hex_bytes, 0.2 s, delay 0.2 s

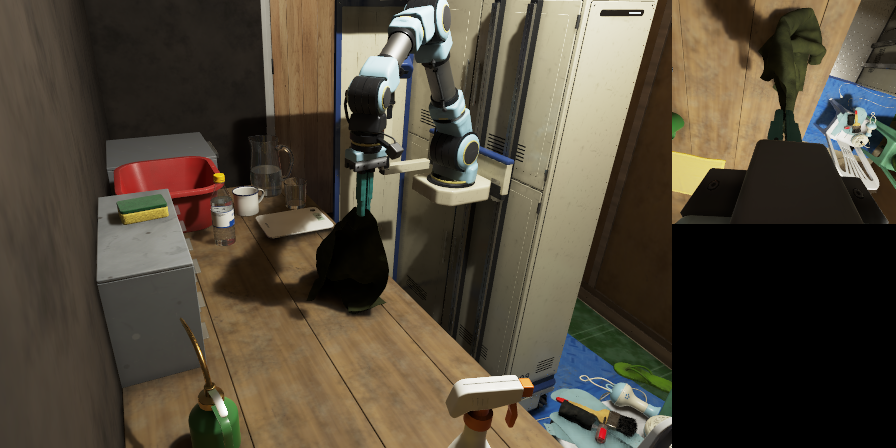R 65 418 954, -1 100 0, 83 1 56, 3. Camera 676, 0 43 90, 100 -1 0

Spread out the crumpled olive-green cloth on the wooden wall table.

7B894761B80A81983FEF9
